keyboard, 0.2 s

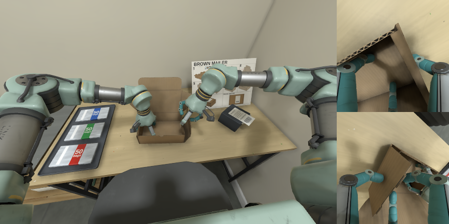R 79 418 359, -36 93 0, -93 -36 -1, 44, tips 0 -30 132, 26 15 132, -26 15 133. L -109 515 360, 2 100 0, -100 2 -5, 89, tips 0 53 146, 46 -27 146, -46 -26 146. Base. Camera 532, 0 72 70, 100 0 0

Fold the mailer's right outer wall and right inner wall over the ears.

R> a28 f1 s1 x1
